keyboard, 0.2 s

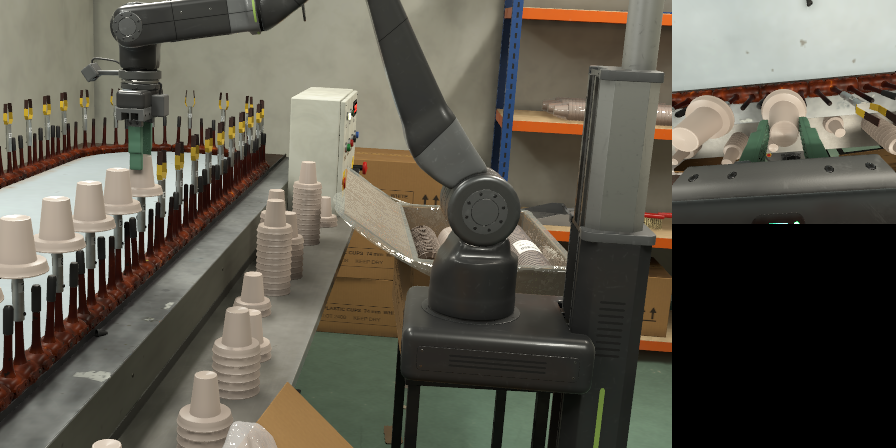R -319 254 1532, 0 100 0, 10 0 99, 36. Base. Camera 454, 1 22 97, 100 -5 0

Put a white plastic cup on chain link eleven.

> f5 z30
